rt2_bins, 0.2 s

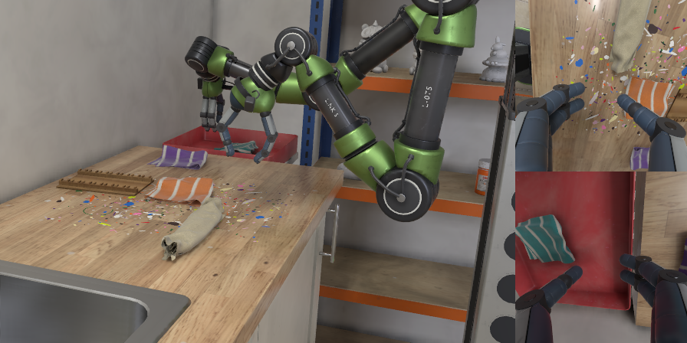R 694 -308 993, 0 -20 -98, 0 98 -20, 48, tips 0 -33 146, 12 32 147, -12 32 147. L 438 191 1042, 10 0 -100, 99 14 10, 42, tips 0 30 145, 12 -29 147, -12 -29 147. Base. Camera 76 1323 1330, 27 -92 -27, -95 -29 5

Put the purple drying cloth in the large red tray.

0 128 131 129 130 129 137 170 128 132 127 128 126 127 128 125 127 128 132 128 128 128 130 170 128 128 128 128 128 128 128 128 128 128 128 128
